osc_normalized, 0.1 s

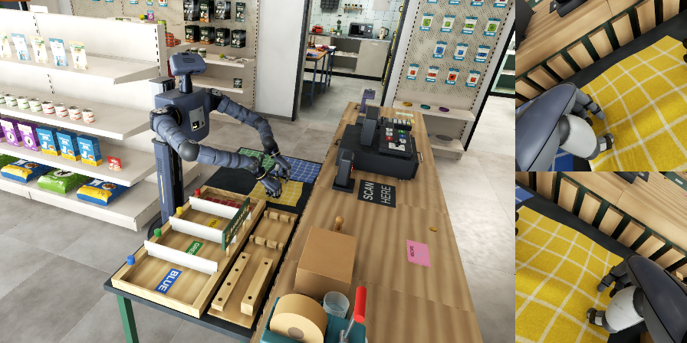R 645 -86 15, -3 19 -98, 99 16 1, 17, tips 15 24 125, 15 67 126, 6 44 74, -10 40 66, -21 39 60. L 617 80 15, 4 -18 -98, -99 -16 -1, 12, tips 15 -29 124, 15 -69 126, 7 -43 74, -10 -40 66, -21 -39 60. Base. Camera 1179 -1388 929, -38 79 -49, 88 46 5

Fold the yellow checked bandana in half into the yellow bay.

[0.000, 0.000, 0.000, 0.000, 0.000, 0.000, 1.00, 0.001, 0.011, -0.003, 0.003, -0.012, -0.003, 0.000, 0.000, 0.000, 0.000, 0.000, 0.000, 0.000, 0.000, 0.000, 0.000, 0.000, 0.000, 0.000, 0.000, 0.000, 0.87, 0.002, -0.008, -0.001, 0.002, 0.012, -0.001, 0.000, 0.000, 0.000, 0.000, 0.000, 0.000, 0.000, 0.000, 0.000, 0.000, 0.000, 0.000]
